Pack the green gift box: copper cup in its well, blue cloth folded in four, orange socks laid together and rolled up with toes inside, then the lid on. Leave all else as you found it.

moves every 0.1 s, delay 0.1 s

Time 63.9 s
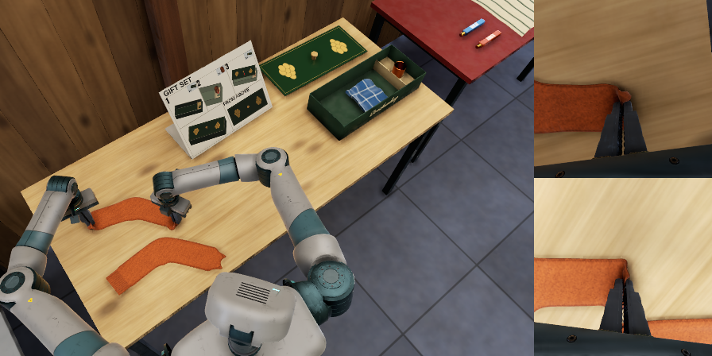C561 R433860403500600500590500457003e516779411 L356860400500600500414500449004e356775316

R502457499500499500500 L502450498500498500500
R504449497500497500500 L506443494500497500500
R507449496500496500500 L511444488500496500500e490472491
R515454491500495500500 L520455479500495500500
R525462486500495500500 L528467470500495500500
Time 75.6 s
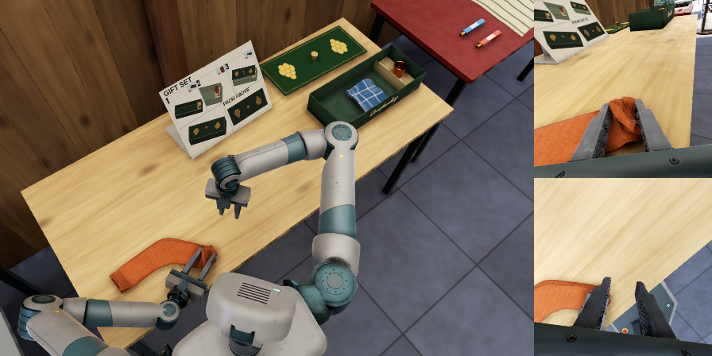C561 R482820391500600500597500475040e562755418 L462857371539534586591501459039e360799305

L484504505498499500490
L485504505498499500490
L488504503498500500490
L493504501498500500491
L496504500498500501491
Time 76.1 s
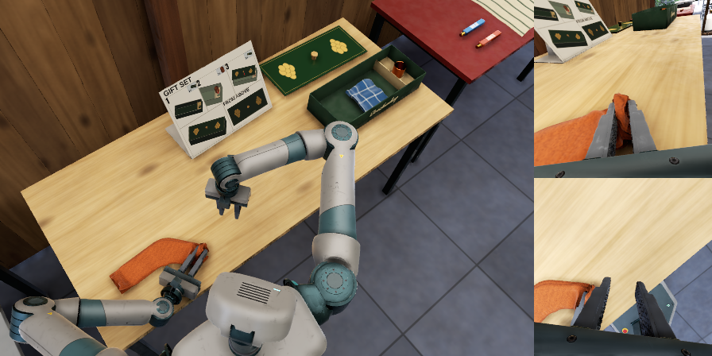C561 R482820391500600500597500475040e562755418 L457857374539534586591500459018e357796303

L498504499498499501495
L498504499498499501495
L499504499498499500495
L499504499498500500495
hold
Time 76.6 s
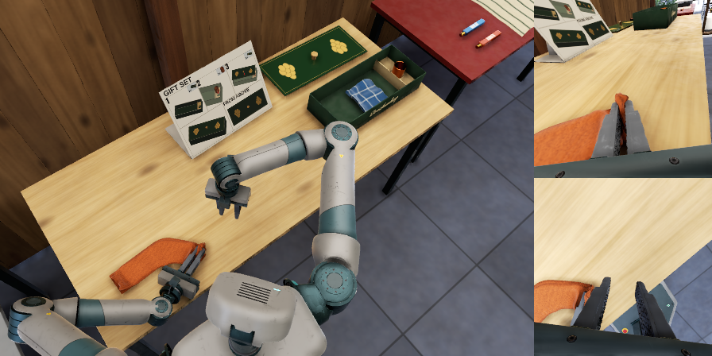C561 R482820391500600500597500475040e562755418 L456857374539534586591500459009e356796302

hold
hold
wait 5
R493488498499502501500 L497490499499500500500
R485475497498505502511 L495473499501501499500e491479500
R475457495496508503500 L492448500505503497500e482467492
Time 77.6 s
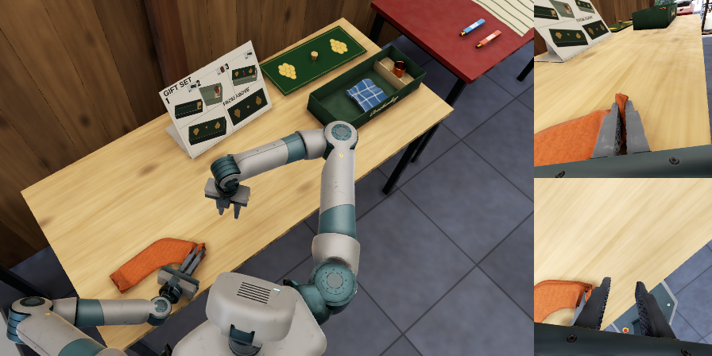C561 R481819391499600499597500474040e562754418 L456856374539535585591500458008e356795302

R467444492495509504517 L490428500509506495500e475459481
R462435491494511505500 L487417500512508493500e471457469
R460432490493511505514 L483413499514510493500e470456459
R459430490492512505500 L480412500519512498500e472456455
R460430490492512504513 L477412500524513506500
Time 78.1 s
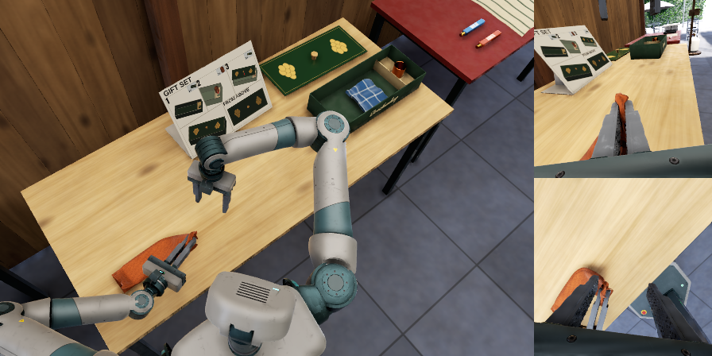C561 R468797389493599492592503461078e553744419 L451828375548521585587499451008e346780295

R460430491492512504500 L475413500532513519500
R460431491492512504513 L473414499540513531500e483458454
R460430491492511504500 L472415498548511541500e487460457
R460430491492511504510 L472416498553508547500
R460430491492511504500 L471418499552504551500
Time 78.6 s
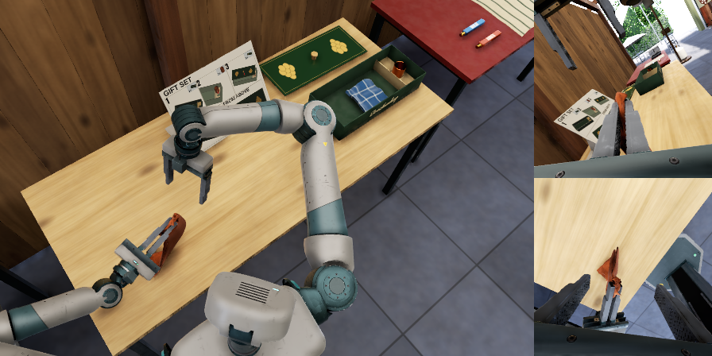C561 R451769386486598483584503446114e541730417 L440794375561498580569551449008e338763277

R461432491492511504500 L471421500550499554500
R467442492493510503500 L475432500548496555500e497465468
R476455493494508502500 L481447500547494556500e499470477
R486472496 L490466499547493557500e500480487
R493486498 L496481498547493557500
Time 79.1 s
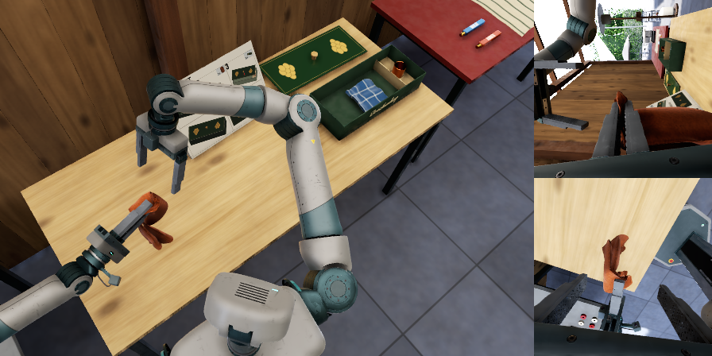C561 R437746383480595476576500435114e528718411 L429767375565490576509599505008e335749262

L500491498548493558500
L501496498548492558500e500499499
L502498499548492558500
R502499499 L502499499548492558500
L502499499547492559500e500498501
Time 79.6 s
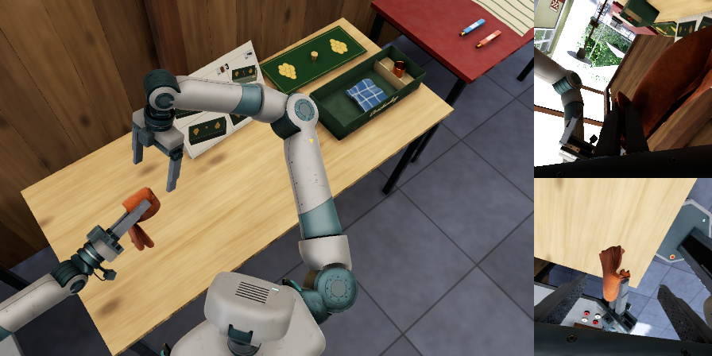C561 R436744383479595475576500435114e527716411 L428764375565490576440554559007e335746260

L502499499547493559500
L502499499547494560500
L502499500546495561500e500495500
L502499500544496562500
L502499500541497560500e502489501
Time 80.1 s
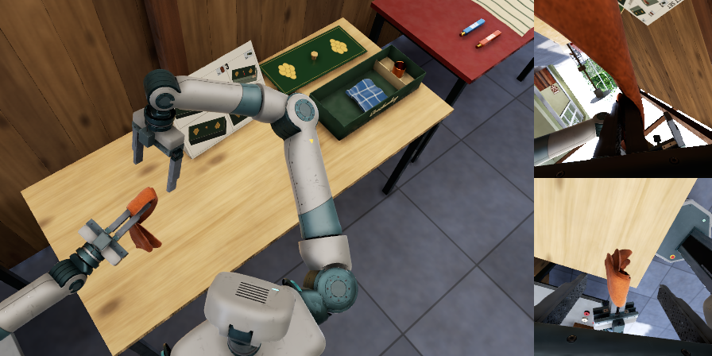C561 R436744383479595475576500435114e527716411 L428764375566492575430456557007e335746259

L502499499530498544500
L502499499518499526500
hold
hold
hold
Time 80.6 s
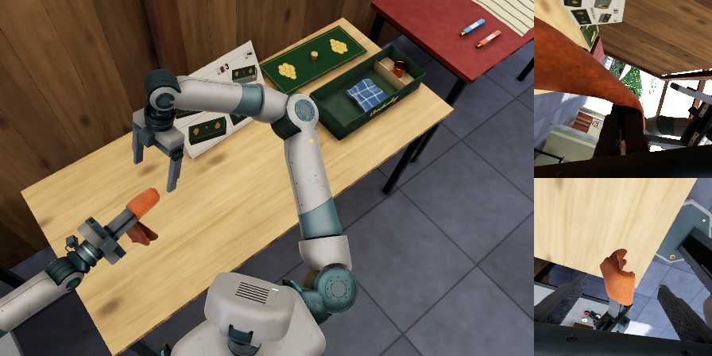C561 R436744383479595475576500435114e527716410 L428764375566498575460415533007e335743258

hold
hold
hold
L504499500
R503499500
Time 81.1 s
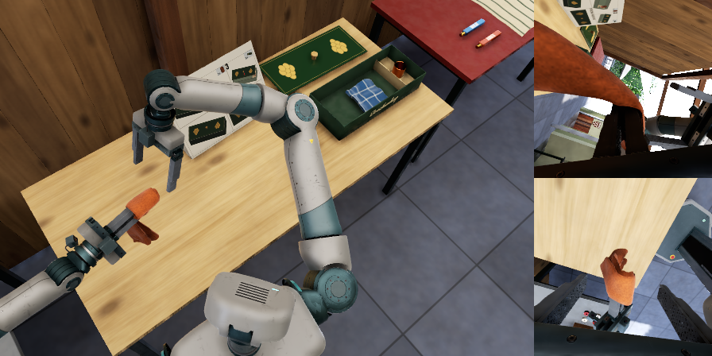C561 R436744383479595475576500435114e527716410 L428764375566498575460415533007e335743258

L505499500
hold
hold
hold
hold
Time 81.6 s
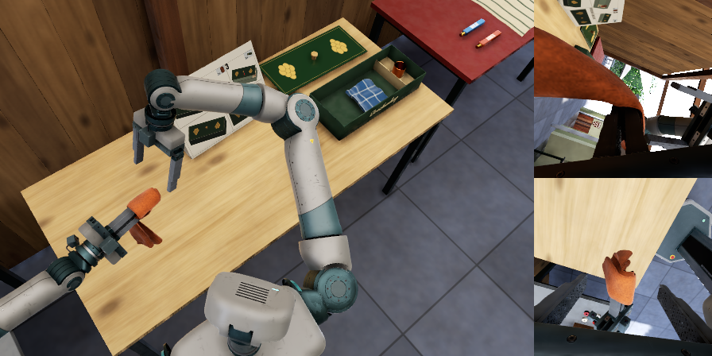C561 R436744384479595475576500435114e527716411 L429764375566498575460415533007e335743259

L502499500513500520500
L502499500526501539500e500490500
L502498500536502553500
L502499499540503558500e502485501
L502499499541504559500
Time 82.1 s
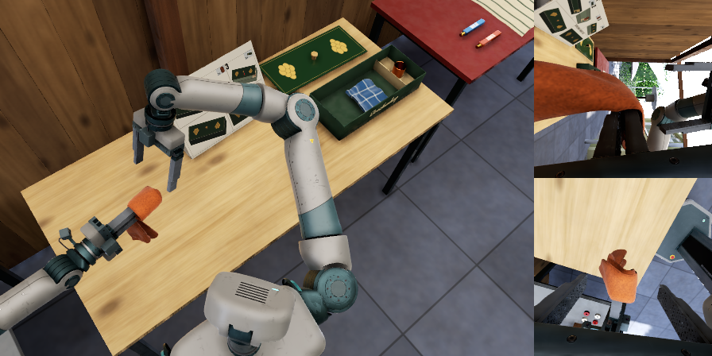C561 R436744384479595475576500435114e527716411 L429764375567503574496400508006e335741258

L502499499541505560500e503481502
L503499500541507559500e503478504
L503499499541509559500
L503500499540510559500e499501501
L502499499540511558500
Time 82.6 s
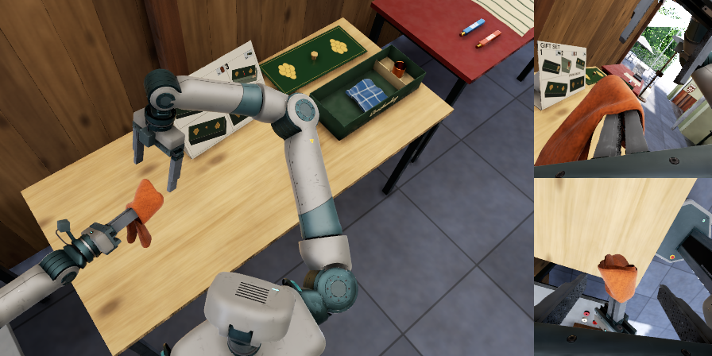C561 R436744384479595475576500435114e527716411 L429764375566514574564438454006e336734258

L502499500539512557500e501493502
L503499500540514557500
L504499500539515557500
L504499500539516557500
L503499499538517557500
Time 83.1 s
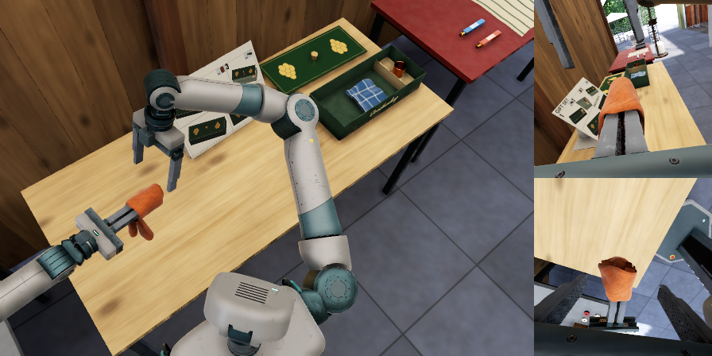C561 R436744384479595475576500435114e527716411 L429764375565523573567527431006e337730258

L502499499538519558500
L501500499539520558500
L502500500540521556500
L502500500541522553500
L502499500541523552500
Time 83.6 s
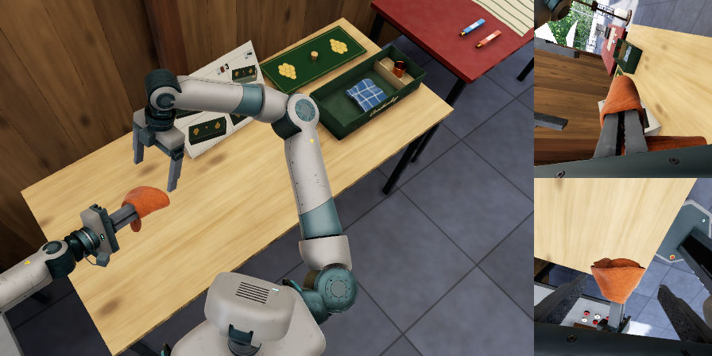C561 R436744384479595475576500435114e527716411 L429764375562532572503590457006e341717260

L501499499541523551500
L501499499541523550500
L501499499541523550500
L502499499542523550500
L502499500542522550500
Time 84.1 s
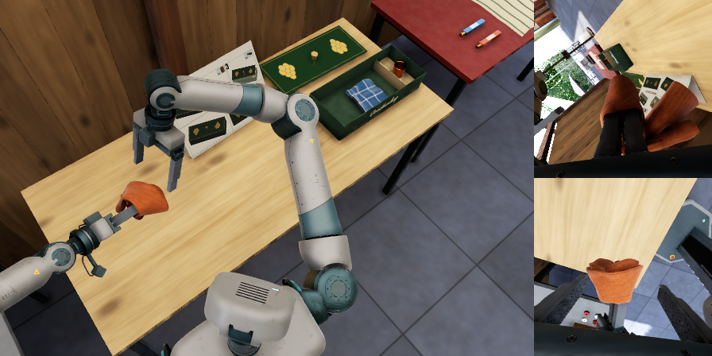C561 R436744384479595475576500435114e527716411 L429764375562533571438576519005e342715260

L502499500541522549500
L502499499539521547500
L502499499536519544500
L501499500536519544500e502494503
L502499500537520545500
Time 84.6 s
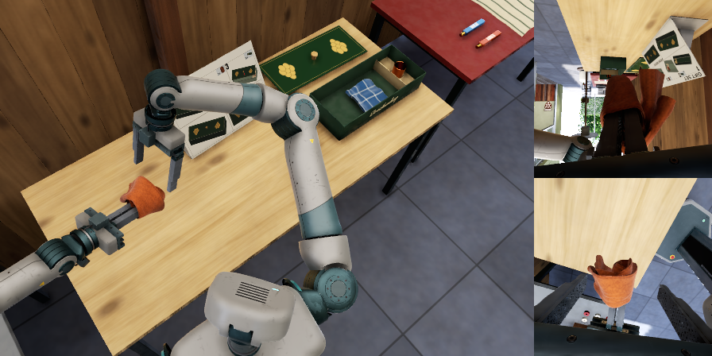C561 R436744384479595475576500435114e527716411 L429764375562533571423506564005e341716260

L503499499539521547500
L503500499540522548500
L502499499537520545500
L502499499526515532500
hold
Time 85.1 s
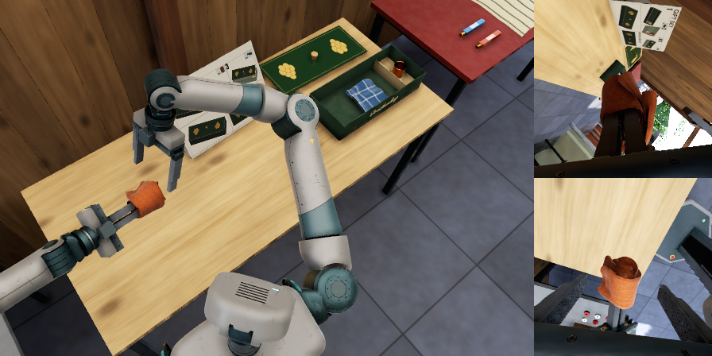C561 R436744384479595475576500435114e527716411 L429764375562533571462433564005e342715260

hold
hold
L501499500501500501500
hold
hold
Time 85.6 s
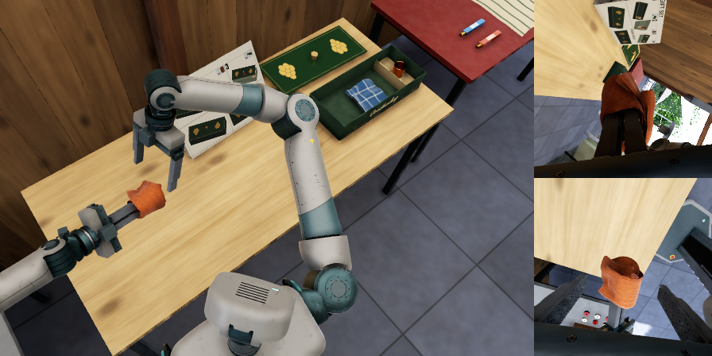C561 R436744384479595475576500435114e527716411 L429764375562534571472425559005e342714260

hold
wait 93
R500508497
R498517494
R496529491
R493538489500500501500
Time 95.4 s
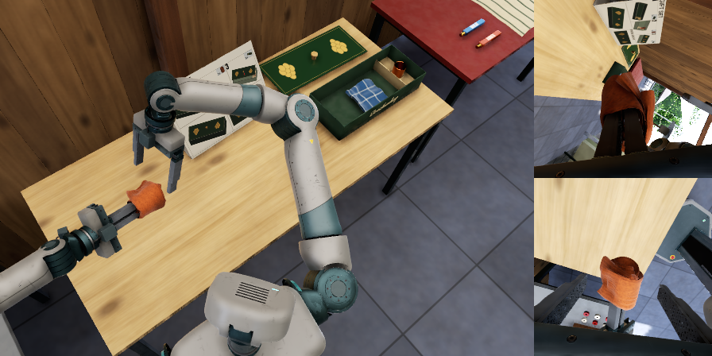C561 R436746383479595475576500435114e527717411 L429764375562533571472424559005e342715260

R492544487e497523507
R491546486
R491547486499500501500
R492546486
R493539488
